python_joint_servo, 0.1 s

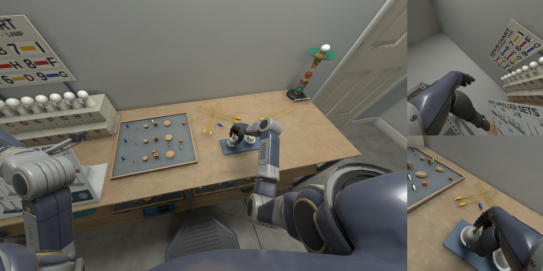R joints 14 16 10 87 28 -79 -27, 506 -258 75, -5 26 -96, 99 15 -1, 24, tips 15 20 124, 15 72 125, 7 45 63, -10 43 56, -22 42 51. L joints 82 28 -72 134 -39 -82 33, 398 458 392, 34 71 -62, -45 -46 -77, 96, tips 15 12 123, 21 -106 124, 4 -106 125, -13 -107 122, -28 -104 102. Torso joints 608. Base. Head -11 54. Camera 105 -14 711, 58 -12 -81, -20 -98 0
right.servo_j([0.250, 0.282, 0.173, 1.523, 0.486, -1.372, -0.475])
right.gripper.move(0.024)
right.move_thumb(0.015, 0.020, 0.124)
right.move_index(0.015, 0.072, 0.125)
right.move_middle(0.007, 0.045, 0.063)
right.move_ring(-0.010, 0.043, 0.056)
right.move_little(-0.022, 0.042, 0.051)
left.servo_j([1.425, 0.487, -1.265, 2.345, -0.684, -1.437, 0.585])
left.gripper.move(0.096)
left.move_thumb(0.015, 0.012, 0.123)
left.move_index(0.021, -0.106, 0.124)
left.move_middle(0.004, -0.106, 0.125)
left.move_ring(-0.013, -0.107, 0.122)
left.move_little(-0.028, -0.104, 0.102)
torso.move(0.608)
base.move(0.000, 0.000, 0.000)
head.move(-0.197, 0.936)

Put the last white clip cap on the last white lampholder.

right.servo_j([0.249, 0.283, 0.172, 1.530, 0.484, -1.378, -0.470])
right.gripper.move(0.032)
right.move_thumb(0.015, 0.013, 0.124)
right.move_index(0.015, 0.080, 0.125)
right.move_middle(0.007, 0.044, 0.066)
right.move_ring(-0.010, 0.042, 0.058)
right.move_little(-0.022, 0.041, 0.052)
